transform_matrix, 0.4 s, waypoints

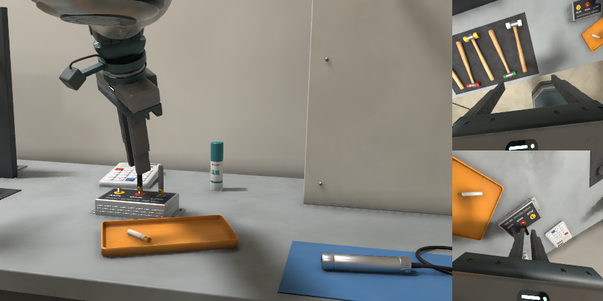R 908 -36 86, 42 11 -90, 51 80 33, 17. L 674 261 244, 0 0 -100, 0 -100 0, 128. Camera 131 -462 280, 93 32 -19, 33 -94 2
right matrix: -0.752 0.505 0.422 0.908 0.595 0.797 0.107 -0.036 -0.282 0.332 -0.900 0.086; gripper: 0.017
left matrix: 1.000 0.000 -0.002 0.674 0.000 -1.000 -0.001 0.261 -0.002 0.001 -1.000 0.244; gripper: 0.128

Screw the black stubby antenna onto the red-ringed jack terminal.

right matrix: -0.795 -0.432 0.425 0.908 -0.430 0.896 0.107 -0.036 -0.427 -0.098 -0.899 0.086
left matrix: 1.000 0.000 -0.001 0.674 0.000 -1.000 0.000 0.261 -0.001 0.000 -1.000 0.244
